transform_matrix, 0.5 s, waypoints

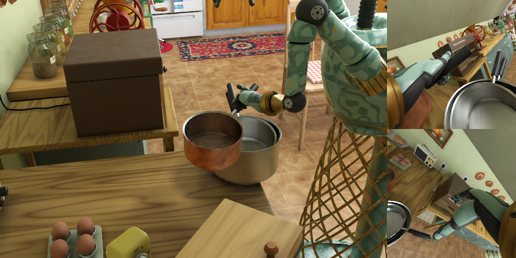R 414 -37 486, 0 0 -100, 100 0 0, 81, tips 13 -10 103, 18 89 104, 3 90 105. L 391 107 218, 26 -53 -81, -85 27 -45, 0, tips 52 -83 64, 18 -37 66, 4 -39 65. Camera 431 1147 770, 8 -86 -51, -100 -7 -4
right matrix: 0.001 1.000 -0.003 0.414 1.000 -0.001 -0.002 -0.037 -0.002 -0.003 -1.000 0.486; gripper: 0.081; thumb: 0.013 -0.010 0.103; index: 0.018 0.089 0.104; middle: 0.003 0.090 0.105
left matrix: -0.461 -0.849 0.260 0.391 -0.802 0.273 -0.531 0.107 0.379 -0.453 -0.807 0.218; gripper: 0.000; thumb: 0.052 -0.083 0.064; index: 0.018 -0.037 0.066; middle: 0.004 -0.039 0.065

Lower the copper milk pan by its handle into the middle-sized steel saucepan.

left matrix: -0.735 -0.673 0.086 0.335 -0.591 0.573 -0.568 0.106 0.332 -0.468 -0.819 0.213; thumb: 0.054 -0.080 0.067; index: 0.018 -0.038 0.063; middle: 0.004 -0.041 0.061
